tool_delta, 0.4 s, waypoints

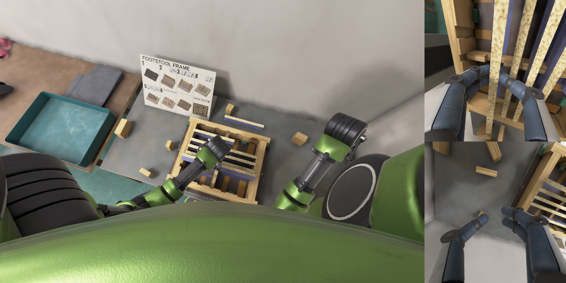R 421 665 216, 0 100 0, -99 0 -15, 22, tips 0 -20 145, 12 18 147, -12 19 147. L 28 867 217, -6 95 -29, 29 30 91, 10, tips 0 12 145, 12 -15 146, -12 -15 146. Base. Head 0 69. Camera 1778, 0 93 36, 100 0 0

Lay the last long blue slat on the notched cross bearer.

R500500500t500500500i500500500m500500500 L503502505500500500490t500479490i500520491m500520491 B500500500
